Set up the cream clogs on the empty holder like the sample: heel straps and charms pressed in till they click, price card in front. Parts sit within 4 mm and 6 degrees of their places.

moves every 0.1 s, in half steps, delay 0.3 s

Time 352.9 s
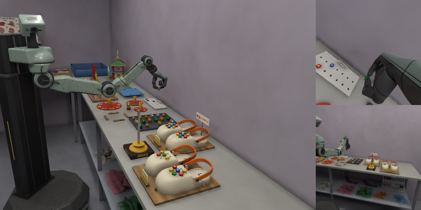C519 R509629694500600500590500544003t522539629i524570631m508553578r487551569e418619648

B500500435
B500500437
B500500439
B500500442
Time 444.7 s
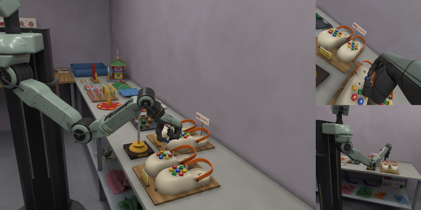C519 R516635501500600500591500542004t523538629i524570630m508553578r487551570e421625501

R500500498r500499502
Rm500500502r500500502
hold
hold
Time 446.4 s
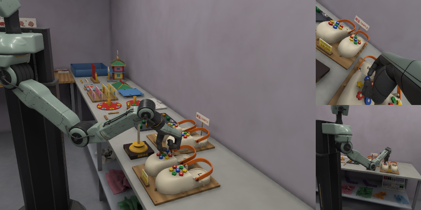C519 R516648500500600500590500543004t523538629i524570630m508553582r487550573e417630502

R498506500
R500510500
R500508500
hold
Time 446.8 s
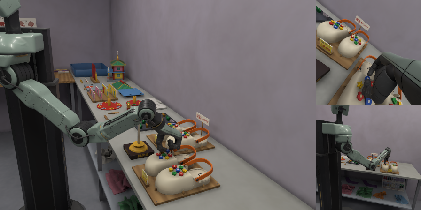C519 R517649501500600500590500543004t523538629i524570630m508553582r487550573e417630502

hold
hold
Rt500503498i500499500
Rt500501499
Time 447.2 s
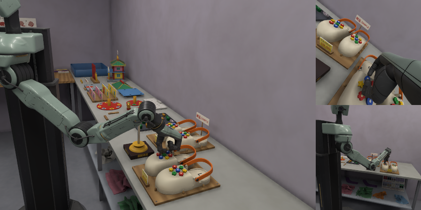C519 R517650501500600500590500543004t523538629i524570630m508553582r487550573e417631502

Rt500499500i500500499
Ri500500499
Ri500501500
Rt500498500i500503500m500500501r500500501
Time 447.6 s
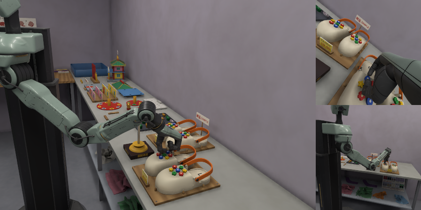C519 R517650501500600500590500543004t523538629i524570630m508553582r487550573e417631502

Rt500497500i499506501m500499504r500499503
Rt499498500i499505500m500498504r500499505
Rt499500500m500500505r500499505
R500482500i500501500m500500503
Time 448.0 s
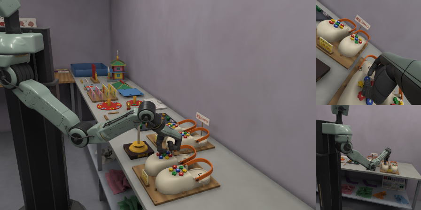C519 R517650501500600500590500543008t523536629i524573630m508553583r487550574e417631502

R500458500m500501503
R500448500
R498454500r500500501
R498470500m500500501
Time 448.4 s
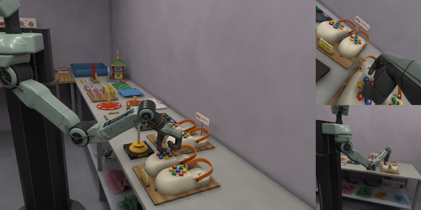C519 R517645501500600500590500543009t522536629i524576630m508552588r487549579e418629502

hold
hold
hold
R500500500
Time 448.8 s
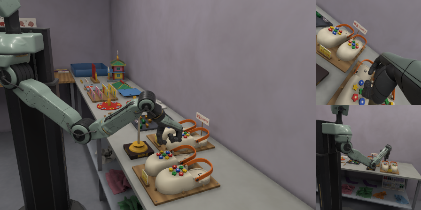C519 R516639501500600500590500543009t522536629i524577630m508552589r487549580e420626501

Rt502501500i500502501
Rt521510503i498516508m499501510r500499503
Rt546530497i497544511m498522546r499500524
Rt554550483i503573497m497579558r495538559
Rt536563467i510573479m498617527r492601549
Rt502562460i510547476m500606484r492620509
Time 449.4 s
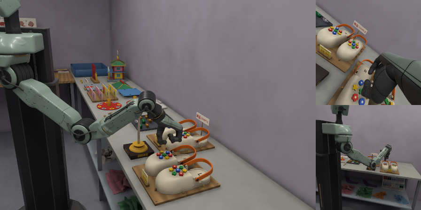C519 R517639501500600500590500543009t535541632i522587637m507552597r487548582e420626501

Rt490539473i509519485r496584477
Rt489518486i504501499m501512490r500521488
Rt493499503i497481517m500484512r500497501
Rt494481513i489445533m499432525r502459520
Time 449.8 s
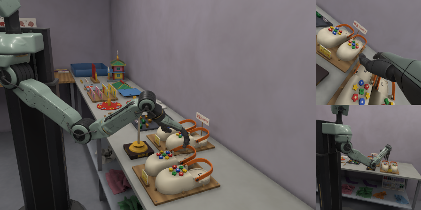C519 R517639501500600500590500543037t581614594i531668620m505674632r478656632e420626501

Rt485463517i490410529m500389494r505407504
Rt472450508i496413512m502399454r508395465
Rt463450495i500447499m504445447r507429442
Ri500481497r503476455
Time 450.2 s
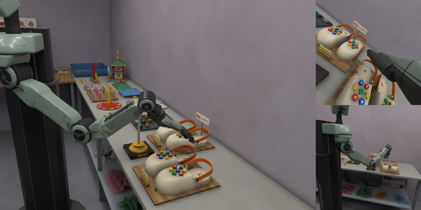C519 R517639501500600500590500543003t568611599i525633646m505633649r479640639e420626501

Rt485482495i500496499m501497492
Rt494497497i500496499m500499493r500499493
R498498500500504500500t498498498i500495499m500500494r500501495
R490496500500516498500i500496499
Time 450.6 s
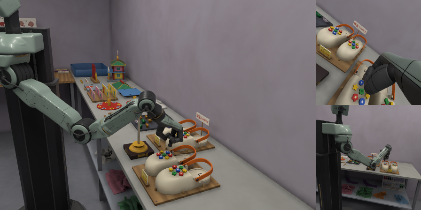C519 R516639501500600500590500543000t531556599i522565651m508553596r486548586e420626501

R482496500501526496500r500501498
R476494499503532495500
R476494499501536494500
R476494499501536494500
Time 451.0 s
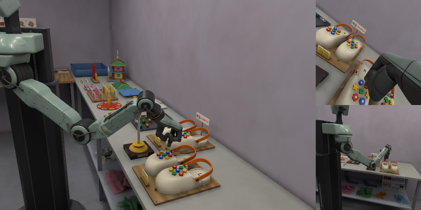C519 R515638501501600500594499535000t527553596i523559649m508552590r486548580e417630503

R476496499501536494500
R478500497499532496500
R484510501498526498500
R490526500500516500500
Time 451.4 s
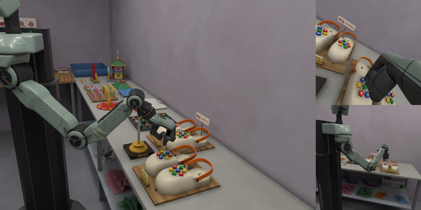C519 R510637500507600501599493508000t527553596i523558649m508552590r486549580e411638507

R496532499500508500500
R498518500
R500504502
hold
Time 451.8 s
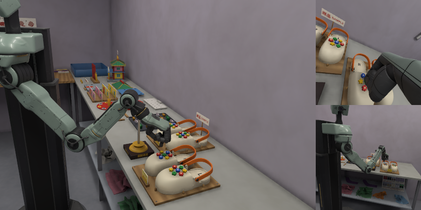C519 R507641500509600500599491491000t527553596i523558649m508552590r486549580e407643510

hold
hold
R500500500500492500500
R500498500500484500500
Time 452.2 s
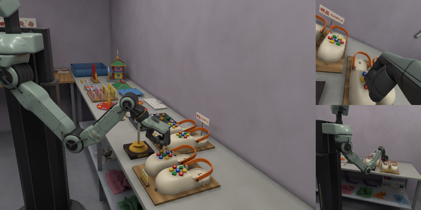C519 R507642500509600499599491491000t527553596i523558649m508552590r486549580e407643510

R500498500500484500500
R500500500500484500500
R502500502500484500500
R502500502500484500500
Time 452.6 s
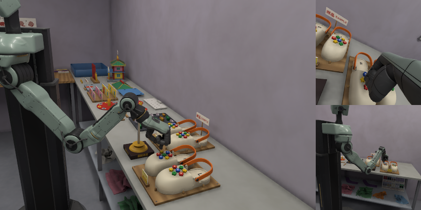C519 R507642500509600500600491500000t527553596i523558649m508552590r486549580e407643509

R500506500
R500514500
R500514500
R500510500
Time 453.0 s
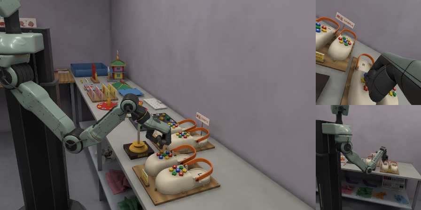C519 R507643501509600501599491510000t527553596i523558649m508552590r486549580e407642507

hold
hold
R500500502500510500500
R500500502500520500500
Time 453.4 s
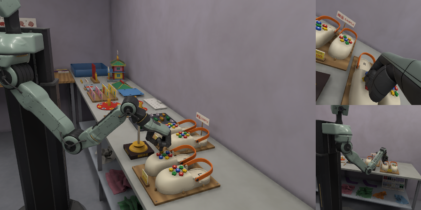C519 R507645501509600501599491510000t527553596i523558649m508552590r486549580e406643507

R500500502500524500500
R498500502500524500500
R498500502498524500500
R500500502498524500500
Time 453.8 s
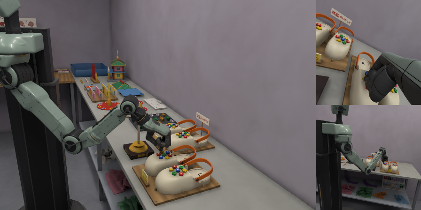C519 R507645501509600500600491498000t527553596i523558649m508552590r486549580e406644509

R500500502500524500500
R500500502500524500500
hold
R500500502500504500500
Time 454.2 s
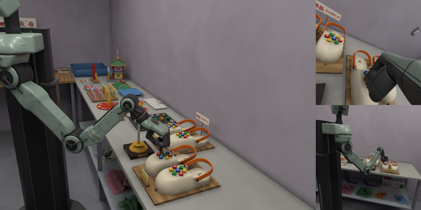C519 R507645501509600498597491479000t527553596i523558649m508552590r486549580e406645513

R500490500
R500480500
R500484500
hold
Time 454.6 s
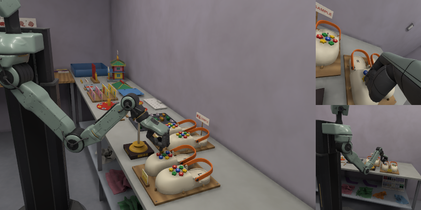C519 R507644501509600498596491473000t527553596i523558649m508552590r486549580e406645514

hold
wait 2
R500500500500492500500
R500500500500482500500
R500498498500478500500
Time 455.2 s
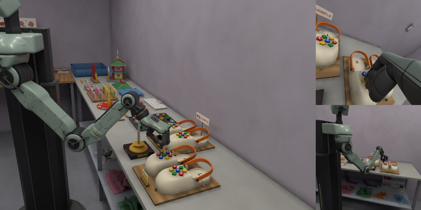C519 R507642501509600498596491473000t527553596i523558649m508552590r486549580e407644514

R500498498500478500500
R500500500500480500500
R498500498500480500500
R498500498500480500500
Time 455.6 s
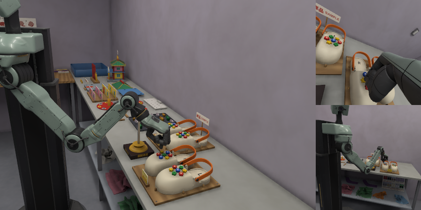C519 R507642501509600499599491488000t527553596i523558649m508552590r486549580e407643511

R500502500500480500500
R500508500500488500500
R500514498
R500514500
